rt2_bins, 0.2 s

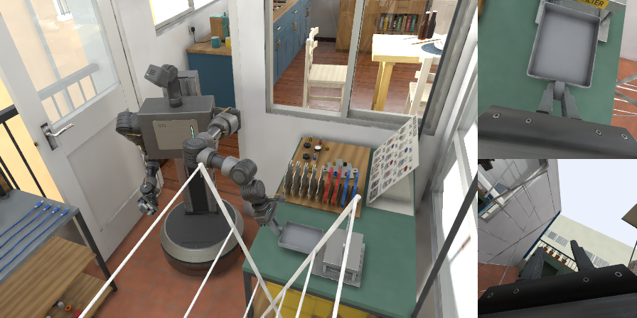R 344 -173 712, 81 19 55, -31 -67 68, 50. L 610 461 842, 16 44 -88, 94 -34 0, 15. Base. Camera 1511 404 1862, -80 -7 -59, -3 100 -6

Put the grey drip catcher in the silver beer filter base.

0 128 128 128 128 128 128 139 135 124 117 128 128 128 254 128 128 128
